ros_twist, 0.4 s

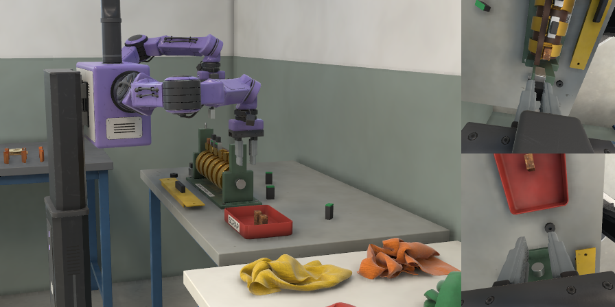R 371 -326 994, 0 -1 -100, -100 7 0, 30. L 446 175 1111, 0 0 -100, -100 7 0, 12. Base. Camera -384 -2103 1356, 36 92 -17, 93 -37 0

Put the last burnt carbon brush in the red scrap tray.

right_twist: {linear: {x: 0.023, y: 0.194, z: 0.133}, angular: {x: 0.00, y: 0.00, z: 0.00}}
right_gripper: {position: 0.030}
left_twist: {linear: {x: 0.096, y: 0.138, z: -0.123}, angular: {x: 0.00, y: 0.00, z: 0.00}}
left_gripper: {position: 0.000}
cmd_vel: {linear: {x: 0.000, y: 0.000}, angular: {z: 0.000}}
